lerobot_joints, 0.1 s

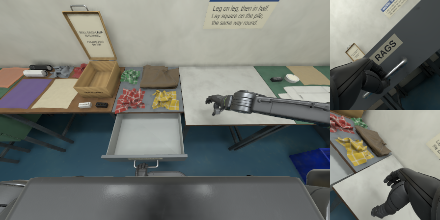R joints 96 71 -121 126 37 -46 68, 462 -247 921, 3 1 -100, 98 21 3, 64, tips 12 1 105, 17 77 105, 3 77 105, -11 78 102, -23 76 91. L joints -18 31 -72 88 -91 -72 123, 208 113 662, 58 0 -81, -81 0 -58, 0, tips 14 -40 102, 18 -46 104, 4 -44 103, -10 -47 102, -23 -53 92. Torso joints 750. Base. Head 0 56. Camera 124 -1 1408, 56 0 -83, 0 -100 0
{"right_j1.pos": 95.7, "right_j2.pos": 70.9, "right_j3.pos": -120.8, "right_j4.pos": 126.4, "right_j5.pos": 37.3, "right_j6.pos": -46.2, "right_j7.pos": 67.6, "right_grip.pos": 79, "right_thumb_x.pos": 12.4, "right_thumb_y.pos": 1.0, "right_thumb_z.pos": 104.6, "right_index_x.pos": 17.4, "right_index_y.pos": 77.4, "right_index_z.pos": 105.1, "right_middle_x.pos": 3.3, "right_middle_y.pos": 77.3, "right_middle_z.pos": 105.1, "right_ring_x.pos": -10.6, "right_ring_y.pos": 77.8, "right_ring_z.pos": 102.4, "right_little_x.pos": -22.7, "right_little_y.pos": 75.9, "right_little_z.pos": 91.3, "left_j1.pos": -17.9, "left_j2.pos": 30.8, "left_j3.pos": -71.8, "left_j4.pos": 88.2, "left_j5.pos": -91.2, "left_j6.pos": -71.9, "left_j7.pos": 122.7, "left_grip.pos": 0, "left_thumb_x.pos": 13.5, "left_thumb_y.pos": -39.6, "left_thumb_z.pos": 101.9, "left_index_x.pos": 17.5, "left_index_y.pos": -46.3, "left_index_z.pos": 103.9, "left_middle_x.pos": 4.1, "left_middle_y.pos": -44.2, "left_middle_z.pos": 103.0, "left_ring_x.pos": -10.2, "left_ring_y.pos": -47.3, "left_ring_z.pos": 101.7, "left_little_x.pos": -23.3, "left_little_y.pos": -53.0, "left_little_z.pos": 91.8, "t1.pos": 749.8, "forward.pos": 0.0, "left.pos": 0.0, "turn_left.pos": 0.0, "pan.pos": -0.1, "tilt.pos": 56.0}

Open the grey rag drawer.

{"right_j1.pos": 95.6, "right_j2.pos": 70.9, "right_j3.pos": -120.8, "right_j4.pos": 126.4, "right_j5.pos": 37.0, "right_j6.pos": -46.1, "right_j7.pos": 67.7, "right_grip.pos": 79, "right_thumb_x.pos": 12.5, "right_thumb_y.pos": 1.4, "right_thumb_z.pos": 104.3, "right_index_x.pos": 17.4, "right_index_y.pos": 77.6, "right_index_z.pos": 105.1, "right_middle_x.pos": 3.4, "right_middle_y.pos": 77.7, "right_middle_z.pos": 105.1, "right_ring_x.pos": -10.6, "right_ring_y.pos": 77.2, "right_ring_z.pos": 102.3, "right_little_x.pos": -23.4, "right_little_y.pos": 78.9, "right_little_z.pos": 90.1, "left_j1.pos": -20.0, "left_j2.pos": 31.1, "left_j3.pos": -70.5, "left_j4.pos": 89.5, "left_j5.pos": -91.9, "left_j6.pos": -71.2, "left_j7.pos": 122.4, "left_grip.pos": 0, "left_thumb_x.pos": 19.3, "left_thumb_y.pos": -72.5, "left_thumb_z.pos": 76.8, "left_index_x.pos": 16.1, "left_index_y.pos": -26.8, "left_index_z.pos": 94.0, "left_middle_x.pos": 4.2, "left_middle_y.pos": -38.1, "left_middle_z.pos": 99.5, "left_ring_x.pos": -10.2, "left_ring_y.pos": -43.6, "left_ring_z.pos": 100.1, "left_little_x.pos": -22.9, "left_little_y.pos": -48.6, "left_little_z.pos": 90.9, "t1.pos": 750.6, "forward.pos": -0.1, "left.pos": 0.0, "turn_left.pos": 0.0, "pan.pos": -0.3, "tilt.pos": 56.0}
